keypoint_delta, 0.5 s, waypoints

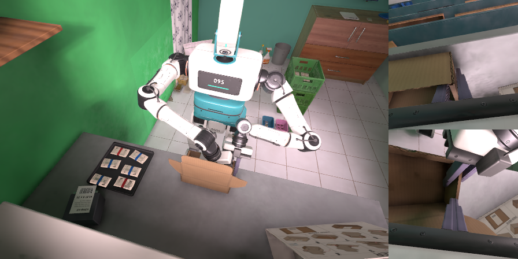R 161 793 408, 44 89 -13, 85 -46 -26, 0. L 187 856 447, -16 83 -54, 96 0 -28, 16. Base. Camera 878, 1 75 66, 100 -2 0

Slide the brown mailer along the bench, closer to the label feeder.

R504482500497500500497501500 L500499500501501501501501501 B500500500
